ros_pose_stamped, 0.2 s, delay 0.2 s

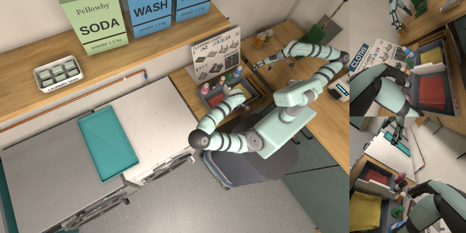R 353 -218 271, 3 7 -100, 58 81 7, 81, tips 12 -11 103, 18 89 104, 3 90 105. L 313 102 263, -2 5 -100, -56 83 5, 81, tips 13 11 103, 18 -89 104, 3 -89 106. Base. Camera 124 711 1234, 28 -27 -92, -61 -79 4
right_pose: {position: {x: 0.3529, y: -0.2183, z: 0.2709}, orientation: {x: 0.304, y: 0.952, z: 0.035, w: 0.003}}
right_gripper: {position: 0.0806}
right_thumb: {thumb_x: 0.0123, thumb_y: -0.0106, thumb_z: 0.1031}
right_index: {index_x: 0.0177, index_y: 0.0889, index_z: 0.1041}
right_middle: {middle_x: 0.0033, middle_y: 0.0898, middle_z: 0.1049}
left_pose: {position: {x: 0.3133, y: 0.1023, z: 0.2634}, orientation: {x: 0.294, y: -0.955, z: -0.027, w: 0.002}}
left_gripper: {position: 0.0806}
left_thumb: {thumb_x: 0.0129, thumb_y: 0.0107, thumb_z: 0.1032}
left_index: {index_x: 0.0178, index_y: -0.0889, index_z: 0.1043}
left_middle: {middle_x: 0.0032, middle_y: -0.0894, middle_z: 0.1056}
base: {forward: 0.0000, left: 0.0000, turn_left: 0.000}

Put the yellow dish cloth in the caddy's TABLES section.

right_pose: {position: {x: 0.3448, y: -0.2341, z: 0.2751}, orientation: {x: 0.362, y: 0.932, z: 0.022, w: 0.000}}
right_thumb: {thumb_x: 0.0124, thumb_y: -0.0101, thumb_z: 0.1028}
right_index: {index_x: 0.0176, index_y: 0.0890, index_z: 0.1039}
right_middle: {middle_x: 0.0033, middle_y: 0.0900, middle_z: 0.1049}
left_pose: {position: {x: 0.3179, y: 0.1455, z: 0.2668}, orientation: {x: 0.361, y: -0.932, z: -0.021, w: 0.002}}
left_thumb: {thumb_x: 0.0129, thumb_y: 0.0110, thumb_z: 0.1039}
left_index: {index_x: 0.0177, index_y: -0.0891, index_z: 0.1044}
left_middle: {middle_x: 0.0033, middle_y: -0.0892, middle_z: 0.1055}
